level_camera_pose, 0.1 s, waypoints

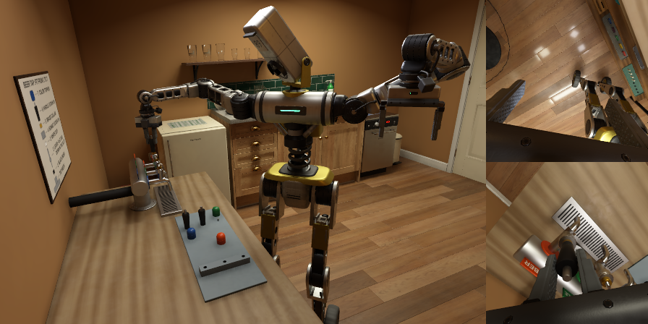R -453 375 1388, 0 100 0, 98 0 -17, 26. L 416 218 765, 0 100 0, -91 0 41, 110. Base. Camera 641, -2 34 94, 100 5 0
R387594597500600500598500483026 L604555441500600500409500541110 B500500500

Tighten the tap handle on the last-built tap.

R387594597500600500563500423000
